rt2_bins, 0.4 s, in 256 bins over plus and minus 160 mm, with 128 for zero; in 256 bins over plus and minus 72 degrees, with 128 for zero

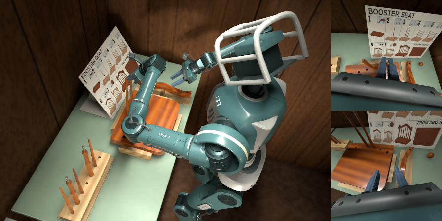R 403 -238 182, 63 40 -67, 53 -85 0, 40. L 552 -67 287, 65 -5 -76, -8 -100 0, 6. Base. Camera 35 763 1302, 22 -57 -79, -89 -44 7

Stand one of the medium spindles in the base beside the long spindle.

0 128 128 128 128 128 128 163 128 127 136 128 128 128 254 128 128 128
